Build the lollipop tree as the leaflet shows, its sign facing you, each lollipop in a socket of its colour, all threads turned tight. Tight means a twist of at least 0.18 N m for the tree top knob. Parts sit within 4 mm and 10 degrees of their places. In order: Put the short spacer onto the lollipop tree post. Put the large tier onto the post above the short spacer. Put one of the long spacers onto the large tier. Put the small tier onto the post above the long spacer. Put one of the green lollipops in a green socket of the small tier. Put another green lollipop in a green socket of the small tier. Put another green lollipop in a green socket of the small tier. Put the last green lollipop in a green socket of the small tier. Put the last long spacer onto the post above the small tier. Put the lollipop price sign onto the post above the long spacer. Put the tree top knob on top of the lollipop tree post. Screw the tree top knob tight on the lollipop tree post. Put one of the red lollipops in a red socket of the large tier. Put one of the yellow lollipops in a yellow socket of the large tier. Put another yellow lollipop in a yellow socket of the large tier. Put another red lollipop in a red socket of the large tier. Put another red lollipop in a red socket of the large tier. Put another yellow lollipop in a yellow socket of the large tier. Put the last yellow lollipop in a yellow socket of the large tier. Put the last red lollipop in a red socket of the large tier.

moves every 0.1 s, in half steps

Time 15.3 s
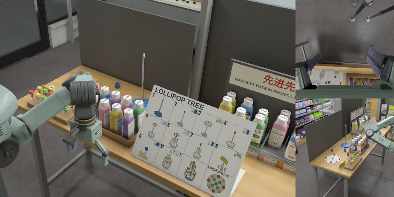C534 R458690446500600500413500550120e439671523

hold
R500494500
R500480500e500480500
R500464500e500464500
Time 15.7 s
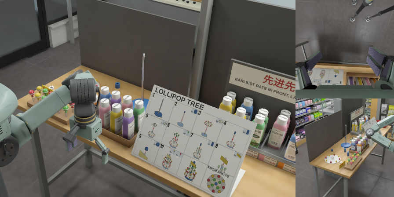C534 R458687446500600500413500550120e439670523

R500454500e500454500
R500454500e500454500
R500460500e500458500
R500472500e501468502
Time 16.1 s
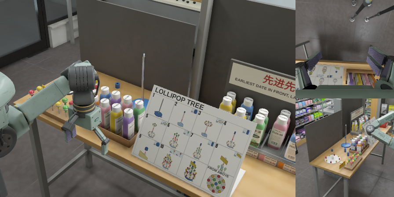C534 R458677446500600500413500550120e439660523

R500488500
hold
hold
hold
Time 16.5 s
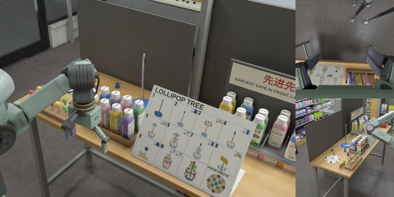C534 R458677446500600500413500550120e439658523

hold
B501499500
B509495500
B521487500
B534479499
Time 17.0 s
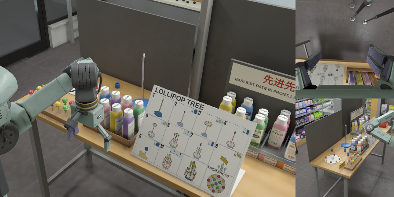C534 R462676448500600500413500550120e443658525

B542474499
B546471499
B543473500
B536478500
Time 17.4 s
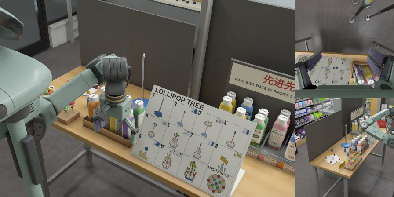C534 R482677458500600500413500550120e463658536

B524485500
B510494500
hold
hold
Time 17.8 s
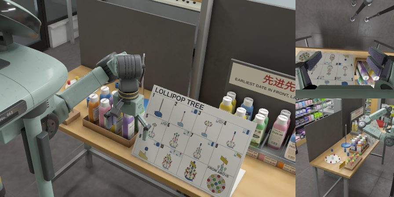C534 R489677462500600500413500550120e470658539

hold
hold
hold
hold
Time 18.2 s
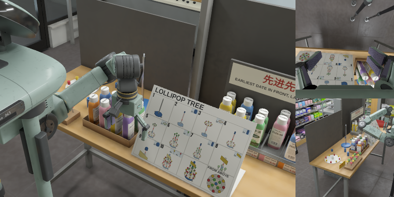C534 R488677462500600500414500550120e469658539

R495506515497490497460e471492520
R491516532494478496460e433484549
R485522558489466494460e386478570
R481526581486456493460e343478581
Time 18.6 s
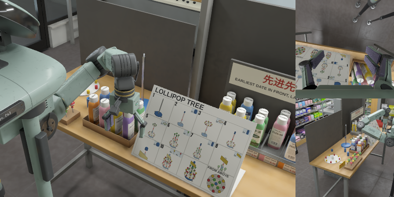C534 R487680469503600496407505536106e455655549

R481522596485456495460e328488570
R481516603484460498460e331502551
R484512606484464498460e349518533
R486508609487468499460e375538522
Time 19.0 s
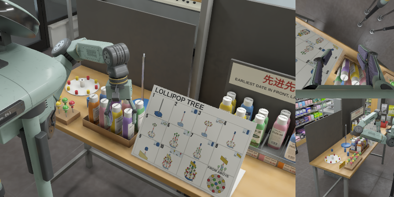C534 R483684491509599486401510505069e419655561

R488504608487472501468e392532509
R488502608487476501500e396520499
R487500607487478501500e413518494
R490498610486478502500e425508489
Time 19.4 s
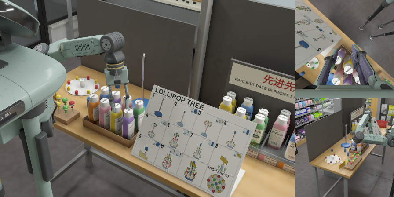C534 R480685515513597477402509484038e396662562

R491498607485480500500e439506488
R492498609487480499500
R492500609487480499500e464506491
R493502606486480497500e465492488
